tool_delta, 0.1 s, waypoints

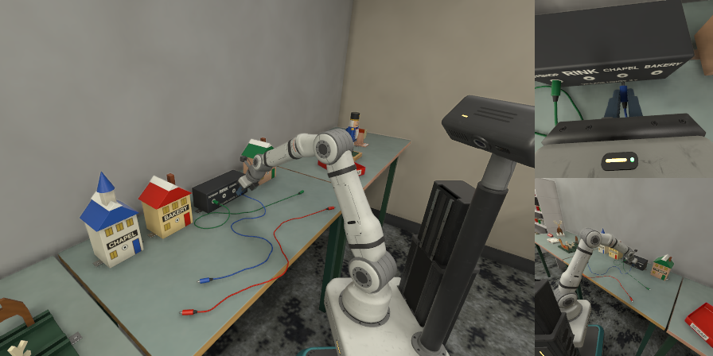R -117 615 1156, -47 80 36, 61 0 80, 13. Base. Camera 673, 1 42 91, 100 -2 0

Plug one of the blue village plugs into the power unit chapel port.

R509499506499499502487 B499500500
